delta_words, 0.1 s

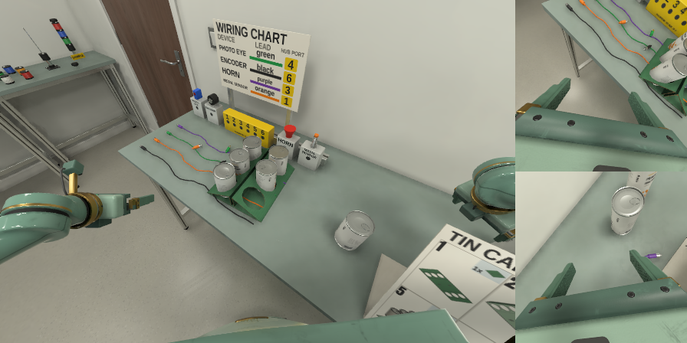R 562 436 231, 55 82 11, 22 -2 -97, 99. L -348 428 283, 0 74 68, 100 0 0, 106. Base. Camera 1447, 0 75 66, 100 0 0

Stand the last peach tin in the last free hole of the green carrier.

R right 50 down 2 near 19 cw 6 open 3 L right 0 B500500500
